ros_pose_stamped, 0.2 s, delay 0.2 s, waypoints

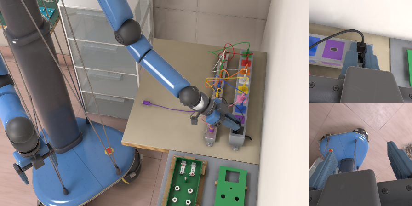R 441 -261 221, 0 0 -100, 0 -100 0, 94. L 652 425 95, 63 52 -58, 64 -77 0, 15. Base. Camera 1222 -356 1387, -51 37 -78, 62 79 -3
right_pose: {position: {x: 0.4411, y: -0.2614, z: 0.2213}, orientation: {x: 1.000, y: 0.000, z: 0.002, w: 0.000}}
right_gripper: {position: 0.0940}
left_pose: {position: {x: 0.6523, y: 0.4253, z: 0.0953}, orientation: {x: -0.835, y: -0.301, z: -0.433, w: 0.157}}
left_gripper: {position: 0.0148}
base: {forward: 0.0000, left: 0.0000, turn_left: 0.000}

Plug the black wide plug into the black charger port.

right_pose: {position: {x: 0.4411, y: -0.2615, z: 0.2214}, orientation: {x: 1.000, y: 0.000, z: 0.002, w: 0.000}}
left_pose: {position: {x: 0.6522, y: 0.4255, z: 0.0740}, orientation: {x: -0.835, y: -0.301, z: -0.432, w: 0.157}}
left_gripper: {position: 0.0003}
base: {forward: 0.0002, left: 0.0003, turn_left: 0.000}
